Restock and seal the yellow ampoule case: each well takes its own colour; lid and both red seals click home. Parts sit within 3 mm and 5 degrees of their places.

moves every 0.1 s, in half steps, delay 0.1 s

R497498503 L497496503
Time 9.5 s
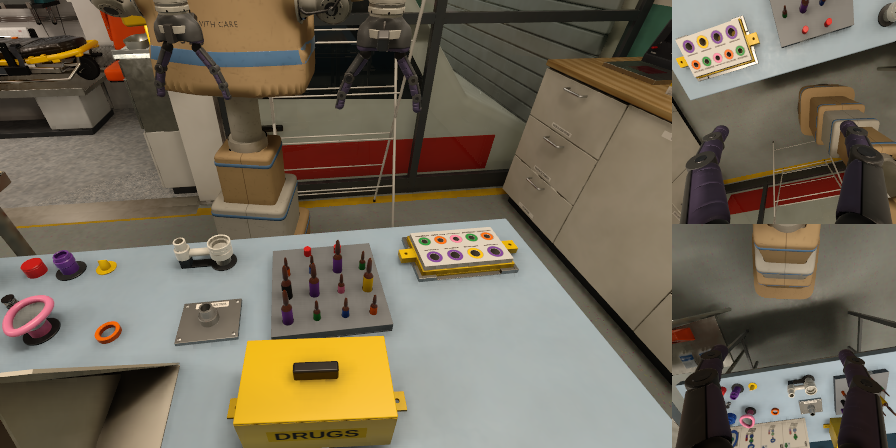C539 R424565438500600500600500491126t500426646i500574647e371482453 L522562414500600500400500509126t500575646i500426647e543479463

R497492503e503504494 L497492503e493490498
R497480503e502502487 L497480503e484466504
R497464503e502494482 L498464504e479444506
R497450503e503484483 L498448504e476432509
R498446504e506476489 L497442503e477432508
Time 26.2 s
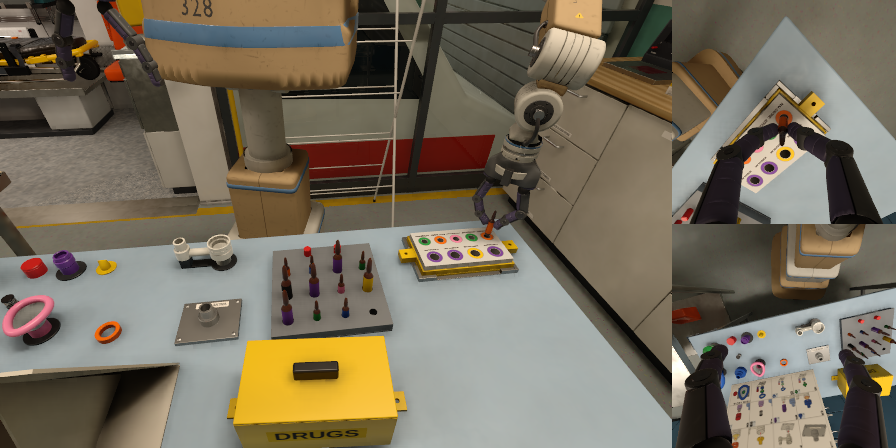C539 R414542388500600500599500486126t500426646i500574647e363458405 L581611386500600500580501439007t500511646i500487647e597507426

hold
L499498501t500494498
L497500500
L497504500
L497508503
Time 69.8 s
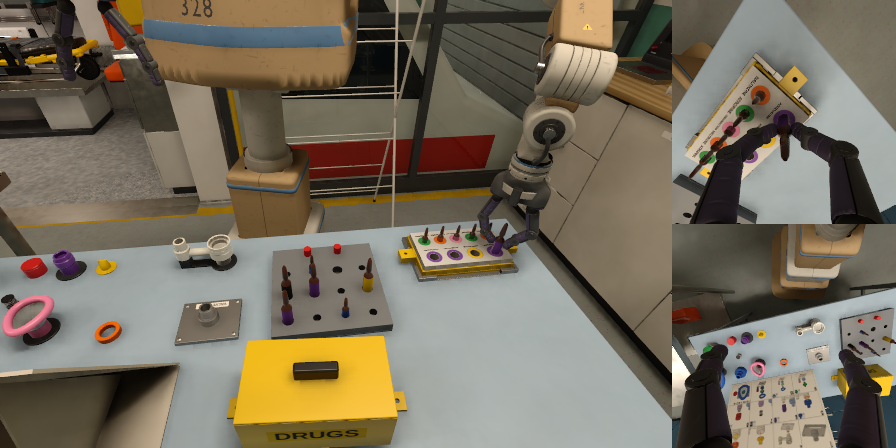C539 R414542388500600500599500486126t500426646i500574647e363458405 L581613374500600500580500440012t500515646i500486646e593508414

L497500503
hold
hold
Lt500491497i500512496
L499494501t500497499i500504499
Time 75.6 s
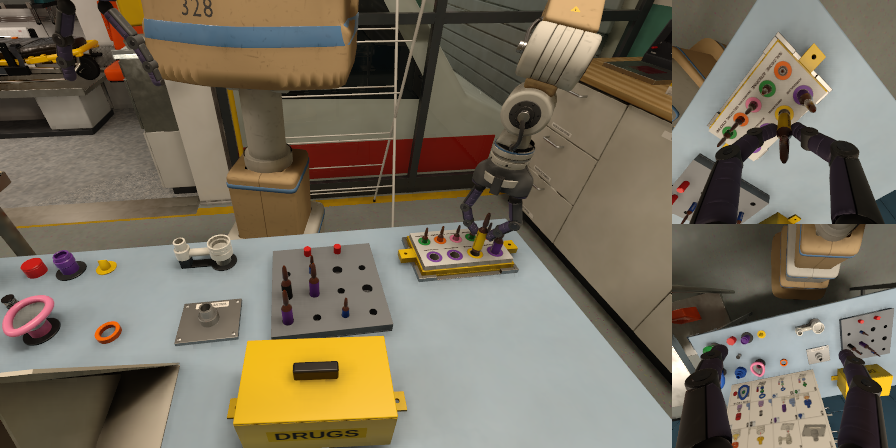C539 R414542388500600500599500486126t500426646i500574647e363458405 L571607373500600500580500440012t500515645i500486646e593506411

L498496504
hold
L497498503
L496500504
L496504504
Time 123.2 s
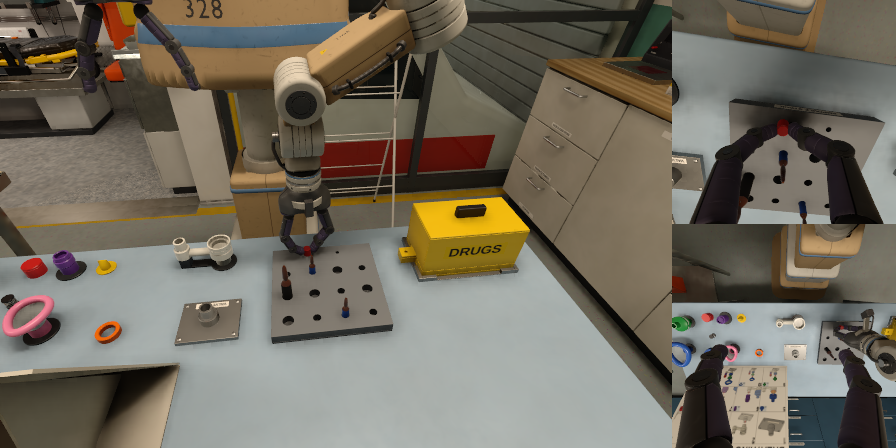C539 R430542379500600500600500509126t500426646i500574647e377458383 L488618373500600500595500531008t500511645i500487646e531516382

L527438502500472500500t500469480
L552444503500454500500
L572462503500442500500
L578484504500440500500
L581496504501438499500
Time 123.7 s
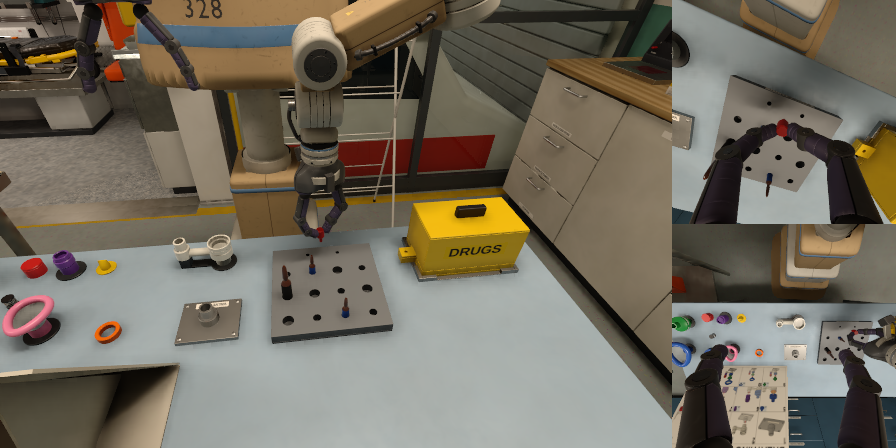C539 R430542379500600500600500509126t500426646i500574647e377458383 L499606373500600499579501561007t500510645i500486646e546510384

L581500504501438499500
L581500504500440500500e567496527
L578500504500440500500e564494530
L581500504500438500500
L581502504500440500500
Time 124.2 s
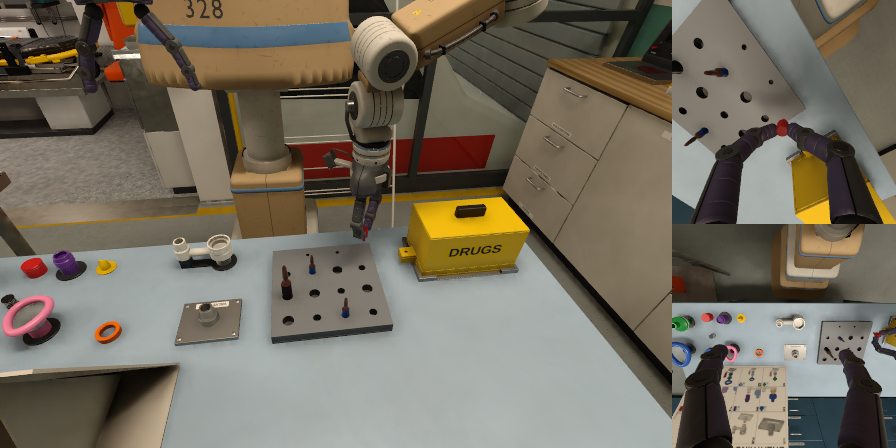C539 R430542379500600500600500509126t500426646i500574647e377458383 L520606373500600500535500594007t500510644i500486646e564510392

L579506502500440500500
L572512503500442500500
L552524503500456500500
L530530502499474499500
L510520502499488499500
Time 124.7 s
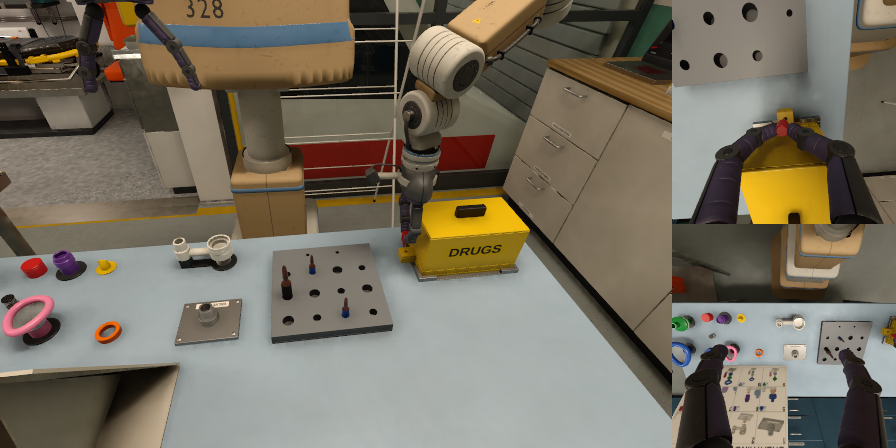C539 R430542379500600500600500509126t500426646i500574647e377458383 L537610374500600500489500599007t500510644i500486646e575513400

L501508501
L497498503500500500500
Li500547464
hold
L494500505
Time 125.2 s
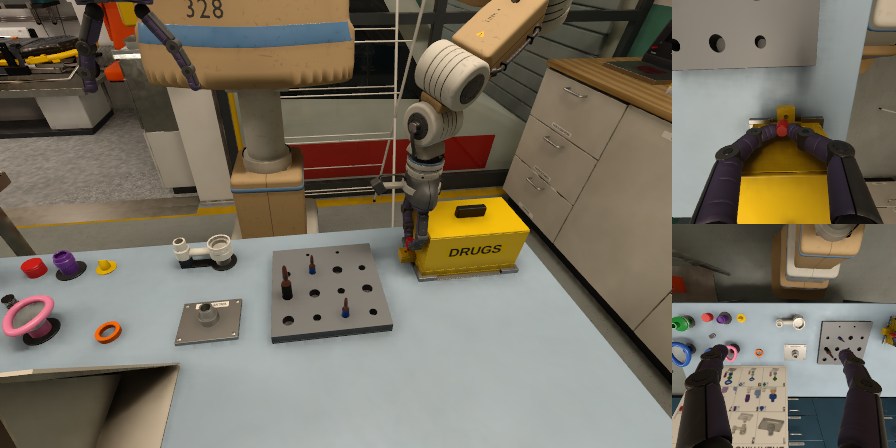C539 R430542379500600500600500509126t500426646i500574647e377458383 L538613374500600500485500599007t500510645i500486646e575514401

L494502508
L494500508
hold
hold
hold
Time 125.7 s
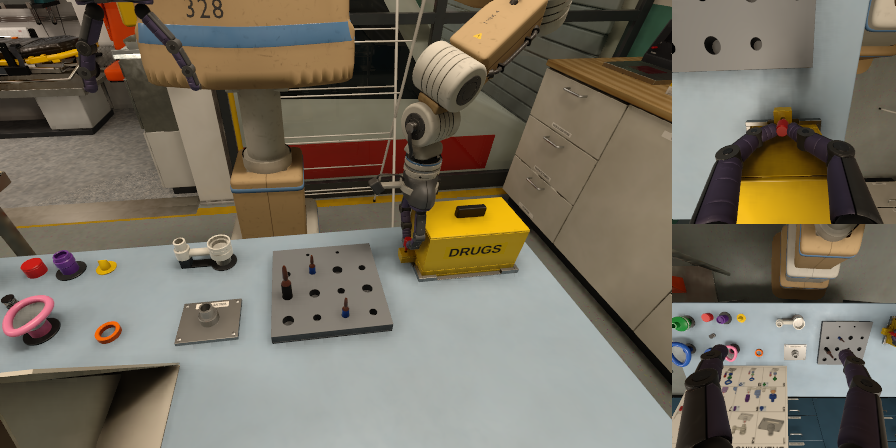C539 R430542379500600500600500509126t500426646i500574647e377458383 L537613375500600500486500599007t500510645i500486646e575515401

hold
hold
L496496501
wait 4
L499500501
L499504501
L500506503
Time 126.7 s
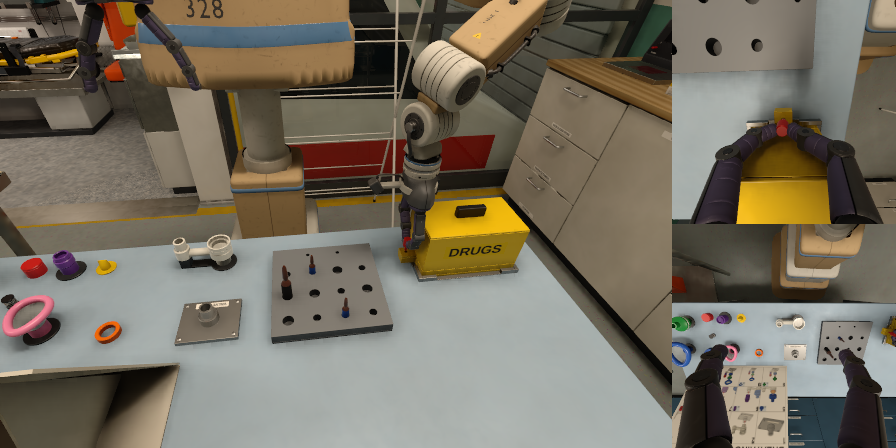C539 R430542379500600500600500509126t500426646i500574647e377458383 L537614375500600500486500599007t500510645i500486646e574515400

L500506503
L499508501
L497508503
L497508503
L498506504
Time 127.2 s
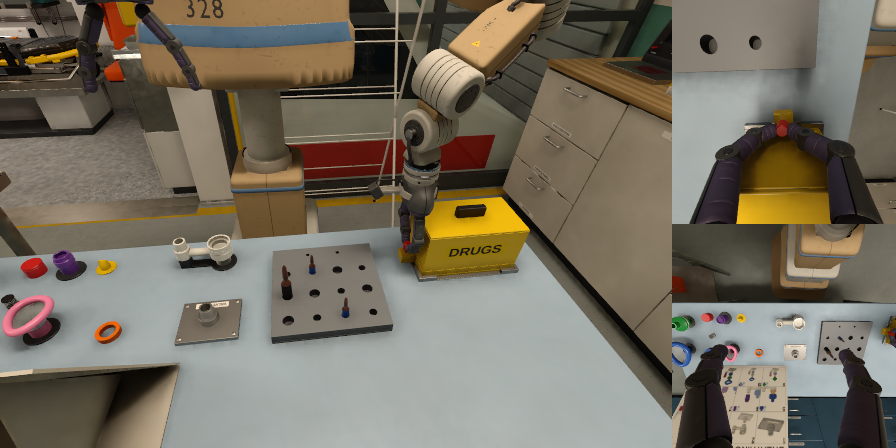C539 R430542379500600500600500509126t500426646i500574647e377458383 L537616375500600500486500599007t500510645i500486646e574517400

hold
Lt500470481i500547463
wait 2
L497500503
L497504503
L497506503
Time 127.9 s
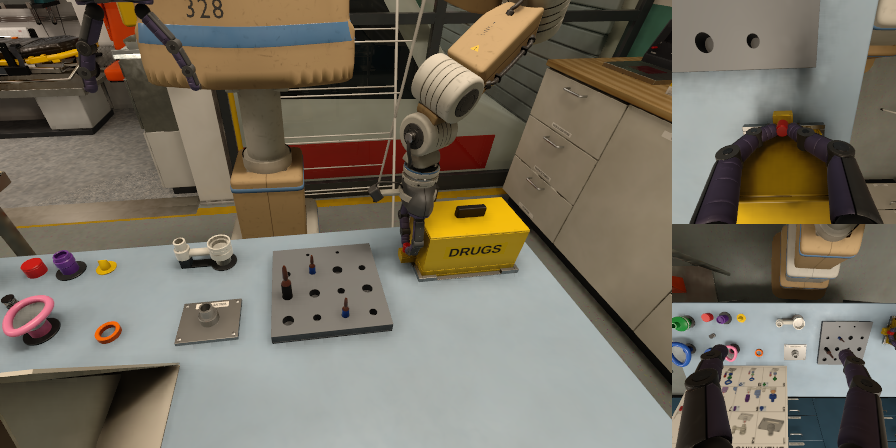C539 R430542379500600500600500509126t500426646i500574647e377458383 L537617375500600499486501599007t500510645i500487646e574517400

L498510504
L500512503
L500516503i500546465
L500518503t500469479i500546466
L500520503
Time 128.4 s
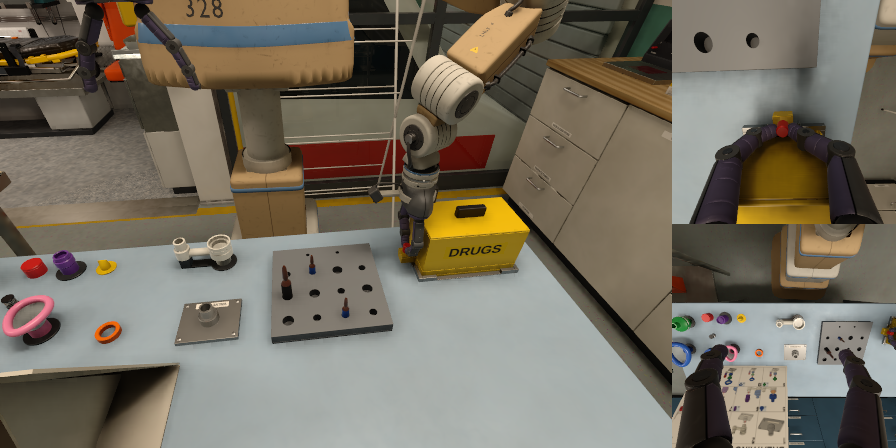C539 R430542379500600500600500509126t500426646i500574647e377458383 L537618375500600499486501599007t500511644i500487645e574518401

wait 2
L498518504
hold
L498516504t500475486i500536478
L498508504t500491497i500514495
L498500504t500501500i500500501
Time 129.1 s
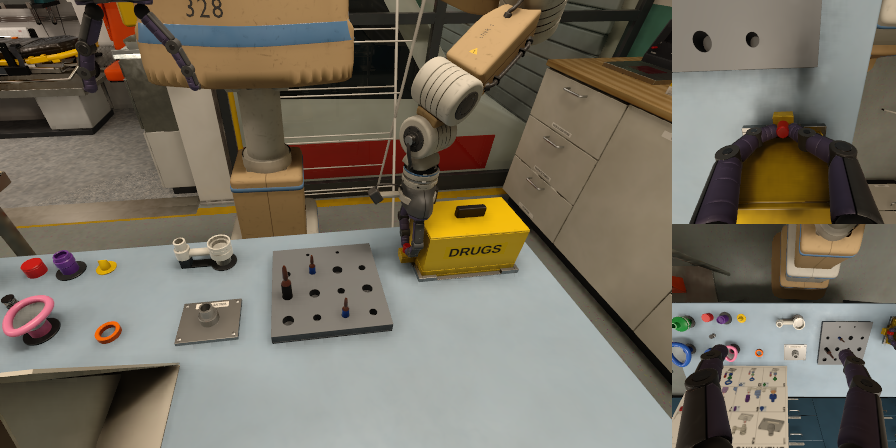C539 R430542379500600500600500509126t500426646i500574647e377458383 L537618375500600499486501599007t500511644i500487644e574518400

L498500504t500503500i500498500
L498498504t500504500i500496500
Lt500519501i500482501
L498490504t500520502i500479501e499488496
L496468501t500513501i500486501
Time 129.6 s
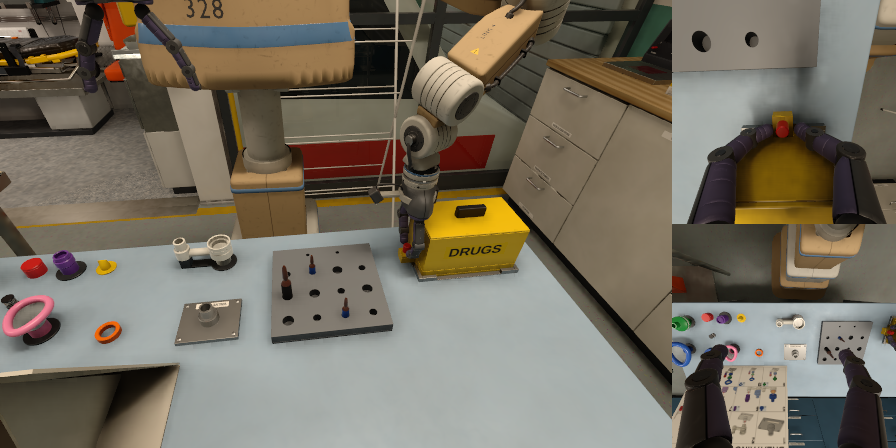C539 R430542379500600500600500509126t500426646i500574647e377458383 L537618375500600500486500599041t500529645i500472646e574517400

L492442500i500495500
L480426499
L469420499
L459416497e477452475
Re499500499 L456416497e471436472
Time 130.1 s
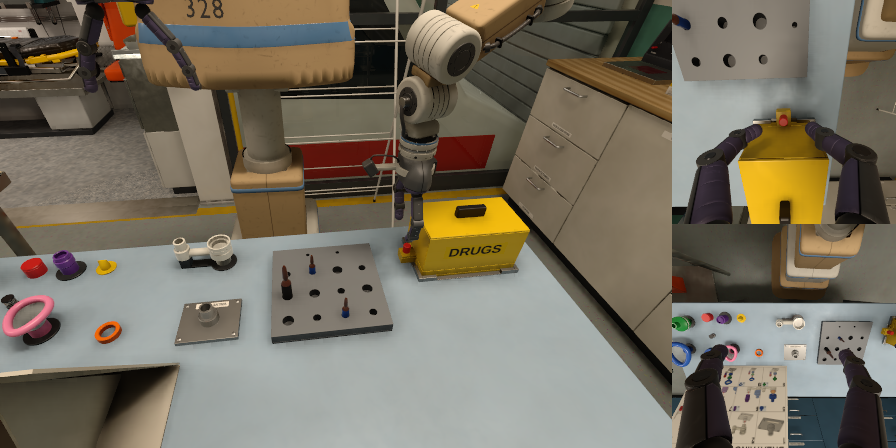C539 R430542379500600500600500509126t500426646i500574647e377458383 L532600374500600499486501599050t500533646i500467646e573507398

L465430498e472442479
L475446499t500501500e479456487
L486472502e487476493
L494490503
hold
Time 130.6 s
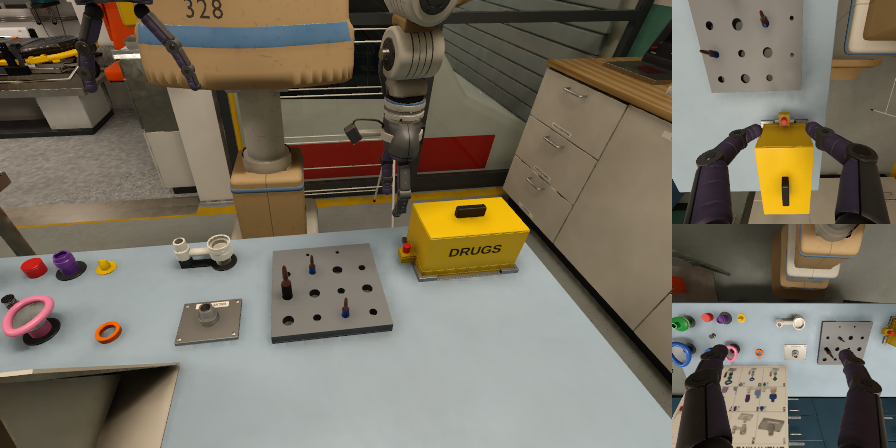C539 R430542379500600500600500509126t500426646i500574647e377458383 L526589374500600499485501599050t500534646i500467646e569497395

L499498501
hold
hold
hold
hold
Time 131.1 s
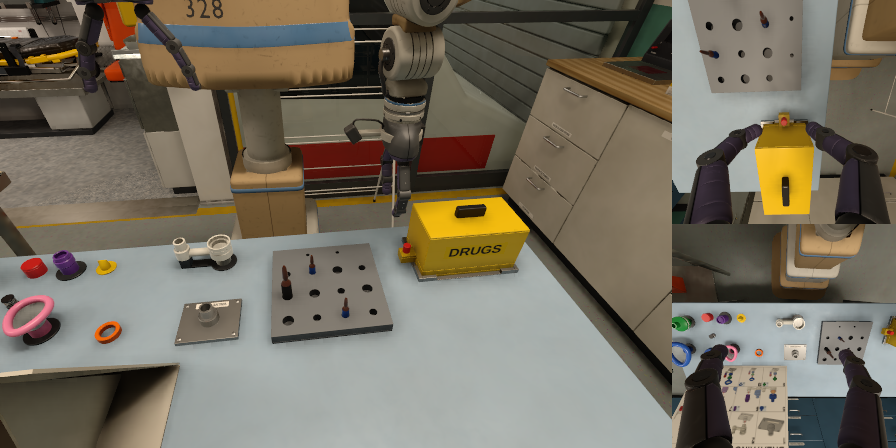C539 R430542379500600500600500509126t500426646i500574647e377458383 L526589373500600500486500599050t500534646i500467646e569497395

hold
hold
hold
hold
hold
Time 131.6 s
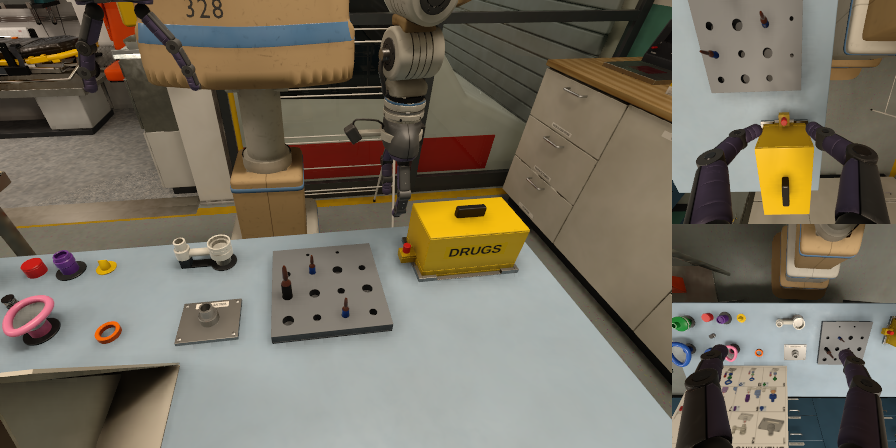C539 R430542379500600500600500509126t500426646i500574647e377458383 L526589373500600500486500599050t500534646i500467646e569497395

done
